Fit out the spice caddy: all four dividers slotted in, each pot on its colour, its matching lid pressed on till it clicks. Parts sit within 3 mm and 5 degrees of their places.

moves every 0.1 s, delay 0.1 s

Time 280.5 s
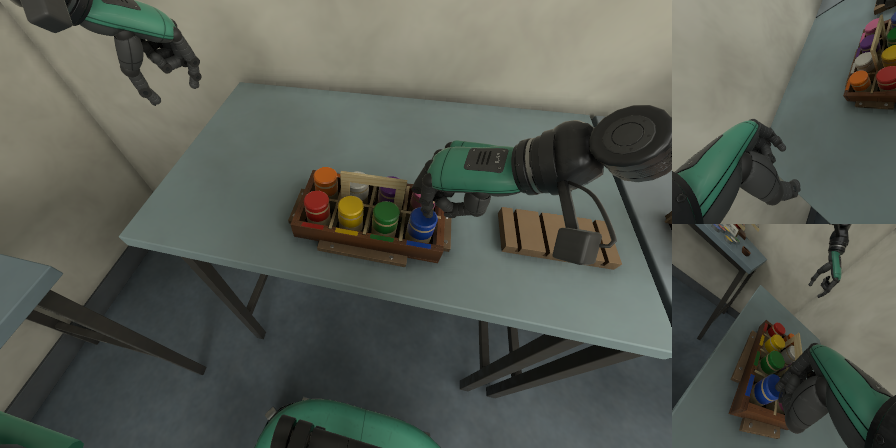C555 R532586316487597520411480540000t521544580i517548624m506543575r490541566l478539560e609500248 L436558358488598513424500435031t515484625i515422626m507456574r490459566l479461560e380530269

R510490501498501499500i500502501e504497491
R520485502498502498500i500498499
R533479503497504497500
R543475505496505496500e514499472
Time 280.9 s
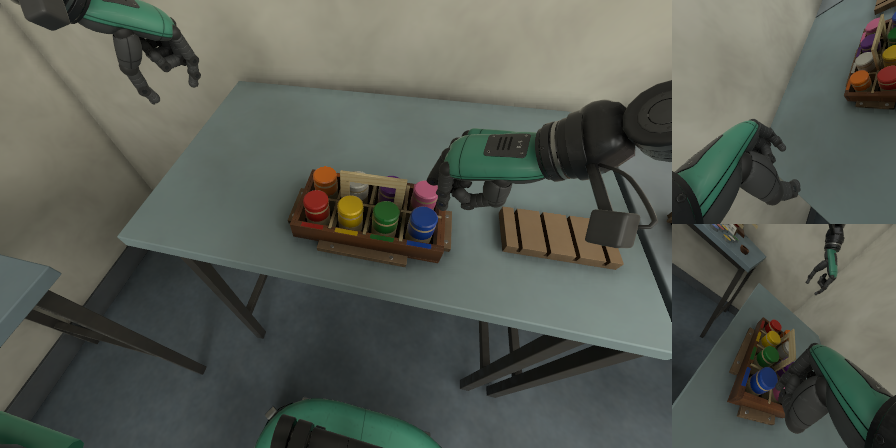C555 R538581315490598518411483542000t521544580i517548625m506543575r490541566l478539560e611498243 L436558358488598513424500435031t515484625i515422626m507456574r490459566l479461560e380530268

R548473506495505495500i500499500e517509472
R549474506495505494500i500500501e516514476
R548473506495505494500i500499500e514516480
R547473506496505495500e511516485
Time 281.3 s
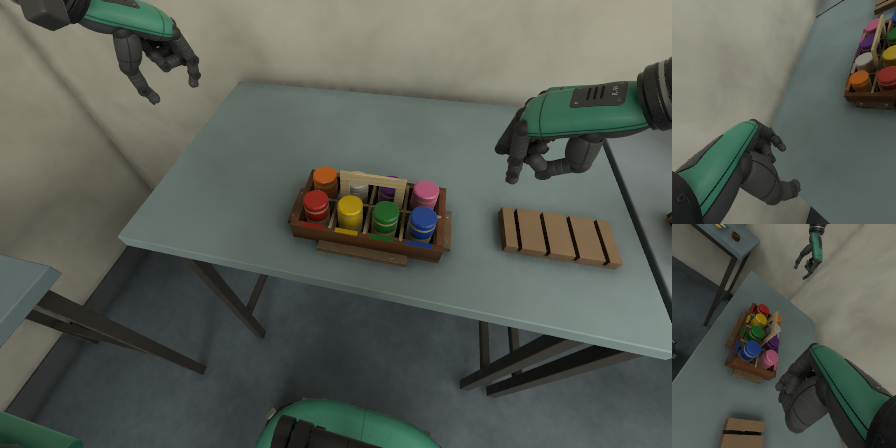C555 R559570318498599512414493550000t521544580i517548625m506543575r490541566l478539560e617501231 L436558358488598513424500435031t515484625i515422626m507456574r490459566l479461560e379530268

R539479504496505496500e508514490
R528485503497504497500i500501500e504508495
R517490503498502497500e502505499
R510494502
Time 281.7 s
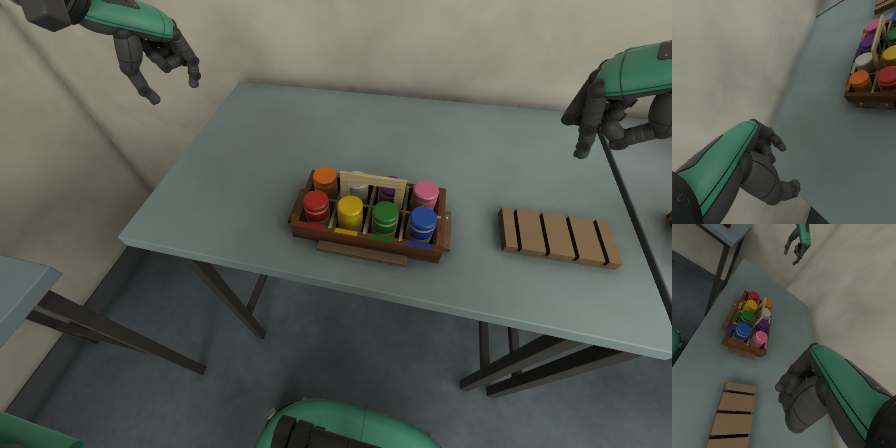C555 R574562319504600507417499556000t521544580i517546624m506543575r490541566l478539560e621507226 L436558358488598513424500435031t515484625i515422626m507456574r490459566l479461560e379530268

R504498500i500502501
R501499500i500502501
hold
hold
